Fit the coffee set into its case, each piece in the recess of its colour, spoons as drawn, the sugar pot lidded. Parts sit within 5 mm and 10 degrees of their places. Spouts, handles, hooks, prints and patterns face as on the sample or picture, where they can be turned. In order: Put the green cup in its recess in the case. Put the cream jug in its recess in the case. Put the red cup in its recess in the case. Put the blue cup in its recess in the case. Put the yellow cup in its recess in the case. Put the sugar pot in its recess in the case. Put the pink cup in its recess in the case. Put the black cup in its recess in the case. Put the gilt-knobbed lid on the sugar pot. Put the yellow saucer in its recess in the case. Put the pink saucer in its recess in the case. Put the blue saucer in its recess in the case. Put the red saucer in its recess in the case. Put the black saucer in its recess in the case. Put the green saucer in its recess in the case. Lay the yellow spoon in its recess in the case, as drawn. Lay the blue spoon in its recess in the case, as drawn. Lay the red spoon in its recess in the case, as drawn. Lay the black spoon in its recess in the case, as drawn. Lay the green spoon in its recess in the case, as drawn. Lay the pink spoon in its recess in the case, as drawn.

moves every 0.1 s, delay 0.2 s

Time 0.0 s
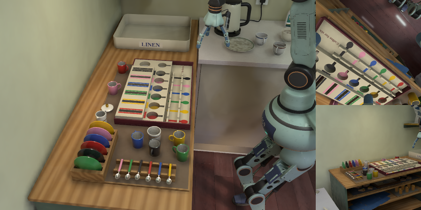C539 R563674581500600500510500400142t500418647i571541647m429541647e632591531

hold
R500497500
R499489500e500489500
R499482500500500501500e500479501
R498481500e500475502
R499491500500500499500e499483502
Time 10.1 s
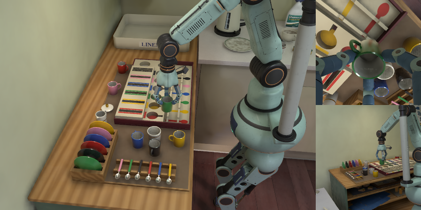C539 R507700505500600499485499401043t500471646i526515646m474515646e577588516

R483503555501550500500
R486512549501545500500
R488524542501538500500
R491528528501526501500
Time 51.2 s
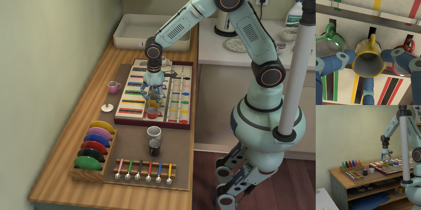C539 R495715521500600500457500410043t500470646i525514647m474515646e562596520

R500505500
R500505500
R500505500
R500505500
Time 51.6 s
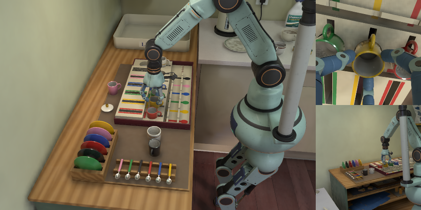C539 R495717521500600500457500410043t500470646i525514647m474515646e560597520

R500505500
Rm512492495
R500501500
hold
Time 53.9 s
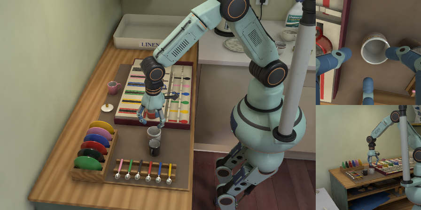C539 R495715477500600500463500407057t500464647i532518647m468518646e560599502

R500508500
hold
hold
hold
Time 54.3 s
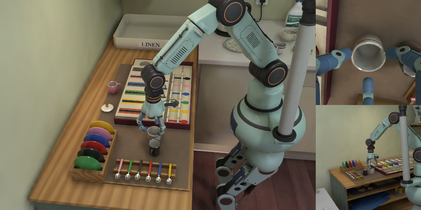C539 R495719476500600500463500407057t500464647i532518647m468518646e558601501

Rt500492500i506504500m494504500
R500499500
Rt500494500
R500501500
R501506500
R501511500
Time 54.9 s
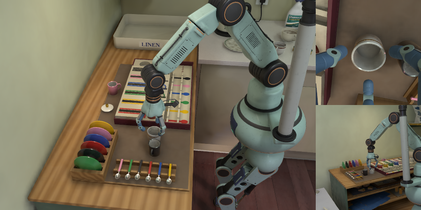C539 R495719476500600500463500407071t500456647i537522647m463521646e558601501

R501513500
R500512500
R500508500
hold
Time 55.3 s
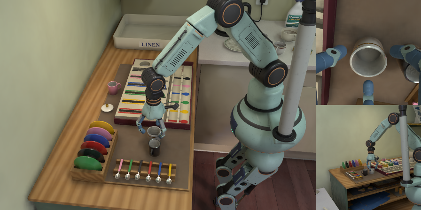C539 R495723475500600500463500407071t500456647i538522647m462522646e556603500

hold
hold
Rt500505500i496497500m504498500
hold
Rt500505500i496497500m504498500
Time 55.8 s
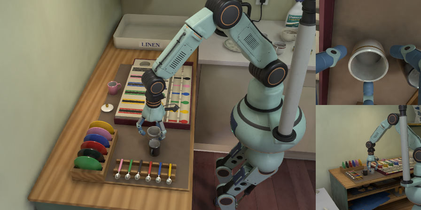C539 R495725475500600500463500407071t500456647i538522647m462522646e555603500

Rt500505500i495497500m504498500
Rt500505500i495497500m504498500
Rt500505500i495497500m504498500
Rt500505500i495497500m504498500
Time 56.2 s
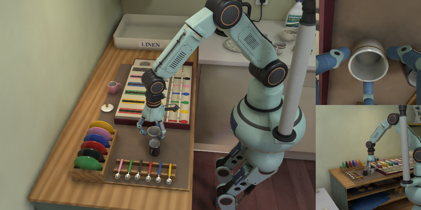C539 R495725475500600500463500407059t500463647i532518647m467519646e555603500

Rt500499500i499500499m504497500
Rt500503499i495497498m504498499
Rt500508497i490494496m509495497
Rt500513496i485491495m513493495
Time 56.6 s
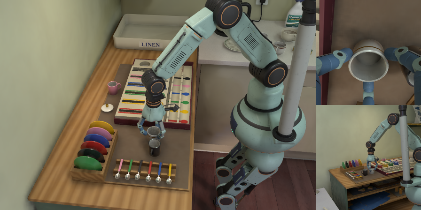C539 R495725475500600500463500407054t500465647i530517647m470517647e555603500

Ri485491495m513492495
R500496500
R501491500
R500481504
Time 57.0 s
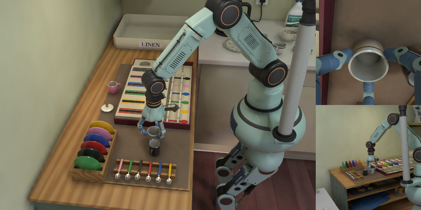C539 R495724476500600500463500407051t500466646i529517646m471517646e555603500

R499468511
R498460523
R497458539
R495464551
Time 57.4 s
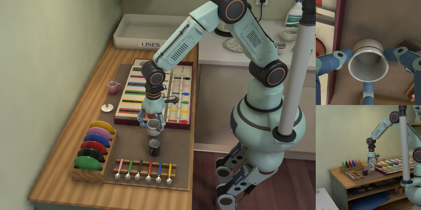C539 R495712480500600500463500407051t500466646i529517646m471517646e561598504

R494476558
R493489560
R493496561
R493499563
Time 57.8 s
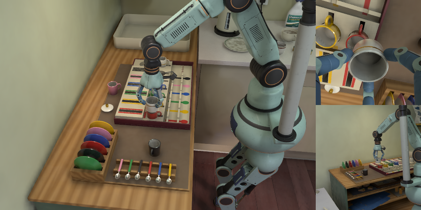C539 R492701504500600499463499407051t500466646i529517646m471517646e567593514

R494500562
R494500562
R493500561
R494501560
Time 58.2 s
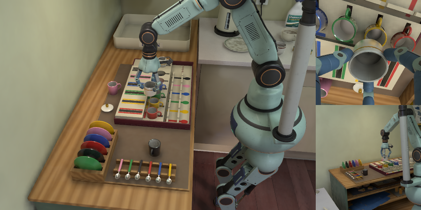C539 R489700532500600499463499407051t500466646i529517646m471517646e565594524

R494500562
R494500562
R493500561
R493500560
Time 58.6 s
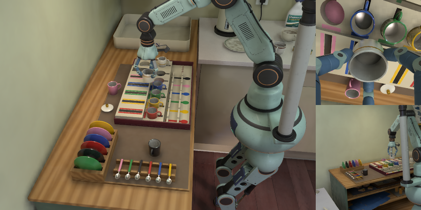C539 R486701559500600499463499407051t500466646i529517646m471517646e561599534

R493500561
R494500562
R494500561501500500500
R494502560
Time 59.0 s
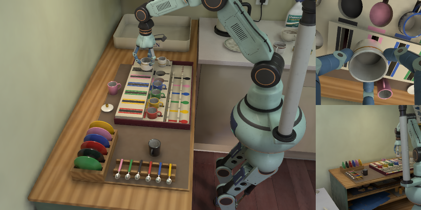C539 R483701585500600499463499407051t500466646i529517646m471517646e555607547

R494508557
R495517548
R496529534i487491496
R497531519
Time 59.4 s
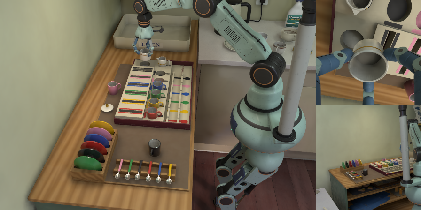C539 R481704610500600499463499407051t500466646i529517646m471517646e550621560

R499523507
R500511501
R500505499
hold
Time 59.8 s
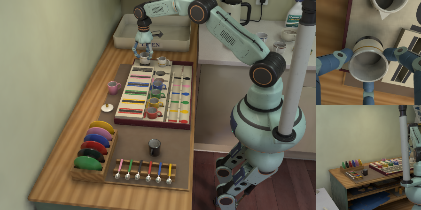C539 R480714615500600500463500407051t500466646i529516647m471517646e547628564

hold
hold
R500501500
R499503500
R499505500500500499500
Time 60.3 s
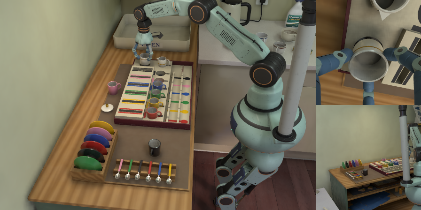C539 R480715614500600500463500407051t500466646i529516647m471517646e547628564

R499505500
R499505500
R500505499
R500505499
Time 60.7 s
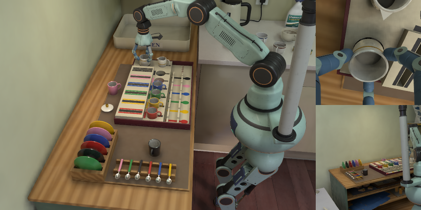C539 R480717615501600500463500407051t500466646i529516647m471517646e546629565

R500505500
R500505501
R500506500
R500506500
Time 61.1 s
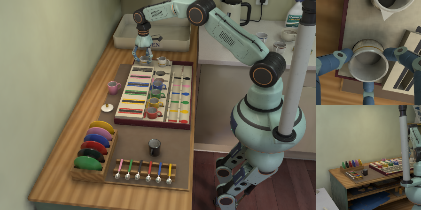C539 R480720614501600500463500407051t500466646i529516647m471517646e546630565

R500505500i486491495m512491496
R500505500
R500505500
R500504500
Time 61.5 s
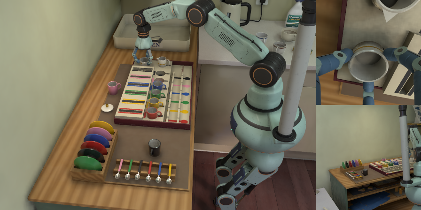C539 R480722614501600500463500407051t500466646i529516647m471517646e546631565

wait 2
R500501500t500509498i489493497m509493497
Rt500504499i496497499m504497499
Rt500499500i501500500m499500500
R500499500t500497500i503502500m498502500
R500494500t500495500i504502500m496502500
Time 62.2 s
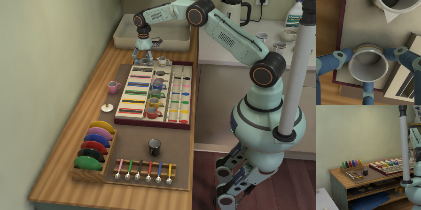C539 R480723614501600500463500407053t500465646i530517647m470517646e546632565

R500488500t500491500i509505500m492505500
R500480499t500493500i506504500m493504500
R499475497500499500500t500496500
R493480490500496500500
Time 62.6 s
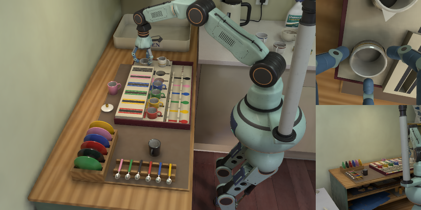C539 R480718614501600500463500407069t500457646i537521647m464521646e546629565

R486490481500492500500
R478498468499488501500
R471500459499484501500
R467500452500482501500
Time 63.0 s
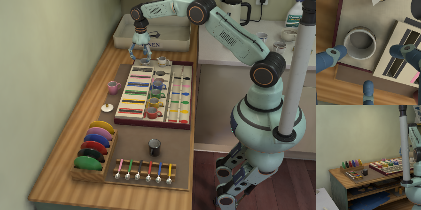C539 R474713606500600500474500403072t500456646i538522647m462522646e545627560

R466500450500481501500
R467500452500481502500
R466501451500481502500
R466500451500482502500
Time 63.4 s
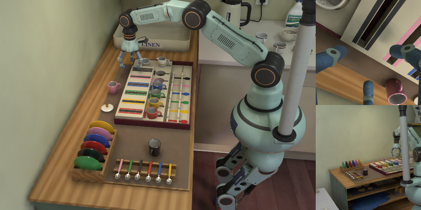C539 R460713585498600500502500400072t500456646i538522647m462522646e538630550

R467501453500482501500
R471503459499484501500
R476507466499487501500
R485509479500492501500
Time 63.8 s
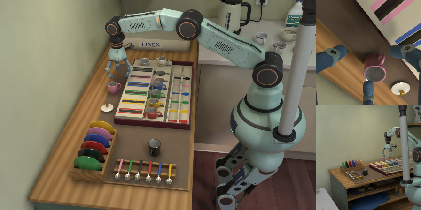C539 R446713565497600499529500404072t500456646i538522647m462522646e531639541

R493509489500496501500
R497505496
R499502499
hold
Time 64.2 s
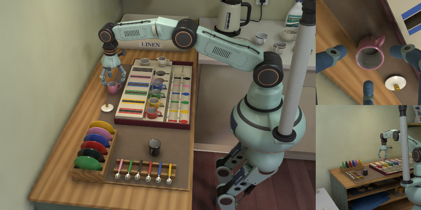C539 R441717558496600499536500407072t500456646i538522647m462522646e528644539

hold
Rt500504500i497498500m503498501
R500501500i495497499m504498500
R500506499i497499500m503498500
R500511498500501499500t500504499i495497499m505497499
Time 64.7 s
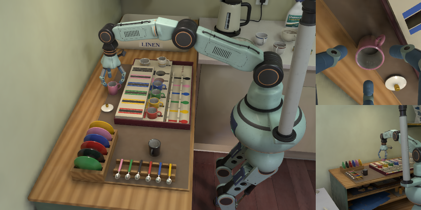C539 R441717558496600499536500407067t500459646i536520647m464521647e528644539

R500513499t500501500i500501500m501500500
R500513499i501501500
R500507500
R500502500t500499500
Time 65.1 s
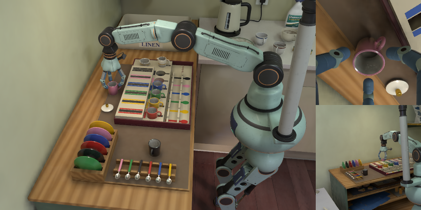C539 R442722558497600499535500407062t500461646i534520646m467520646e527646538

hold
Rm499500500
Rt500505500i496498500m504497500
hold
Ri496498500
Rt500504500i496498500m504498500
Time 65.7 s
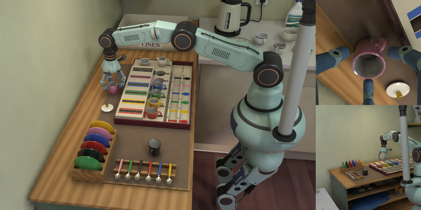C539 R442722558497600499535500406059t500463646i533519646m468519646e527646538

Rt500504500i496498500m504498500
Rt500504500i497498500m504498500
Rt500504500i497497500m504498500
Rt500499500i497497500m501500500
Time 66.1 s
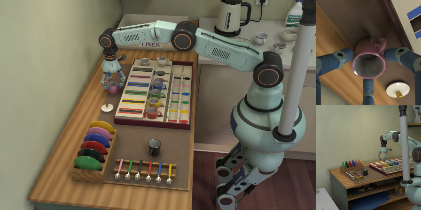C539 R442722558497600499535500406049t500468646i528517646m472516646e527646538

Rt500502499i497498499m503498499
Rt500507498i492496497m508495497
Rt500512496i488493495m513492495
Ri488493495m513492495
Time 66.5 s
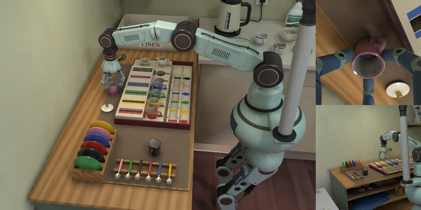C539 R442723558497600499535500406046t500469646i527516646m474515646e527646538

R500499500
R500494500
R502487500
R507475502500502500500
